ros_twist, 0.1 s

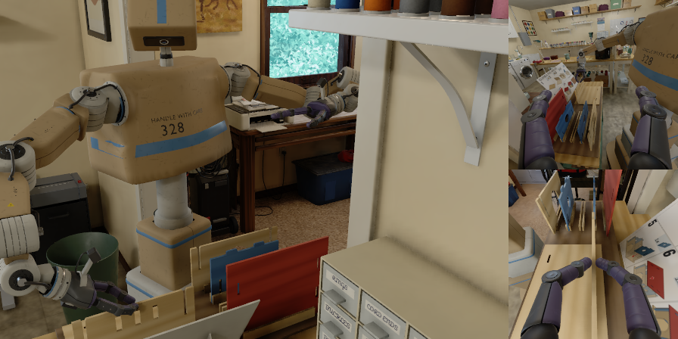R 389 -452 155, 29 77 -57, 92 -38 -3, 5, tips 0 -10 145, 0 11 146. L 376 132 431, -22 -97 -13, -97 23 -5, 126, tips 0 75 146, 0 -74 147. Base. Camera 1144 -951 777, -60 72 -35, 77 64 0

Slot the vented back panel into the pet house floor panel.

right_twist: {linear: {x: 0.000, y: 0.000, z: 0.000}, angular: {x: 0.00, y: 0.00, z: 0.00}}
right_gripper: {position: 0.009}
right_thumb: {thumb_x: 0.000, thumb_y: -0.020, thumb_z: 0.001}
right_index: {index_x: 0.000, index_y: 0.010, index_z: 0.001}
left_twist: {linear: {x: 0.000, y: 0.000, z: 0.000}, angular: {x: 0.00, y: 0.00, z: 0.00}}
left_gripper: {position: 0.126}
left_thumb: {thumb_x: 0.000, thumb_y: 0.000, thumb_z: 0.000}
left_index: {index_x: 0.000, index_y: 0.000, index_z: 0.000}
cmd_vel: {linear: {x: 0.000, y: 0.000}, angular: {z: 0.00}}
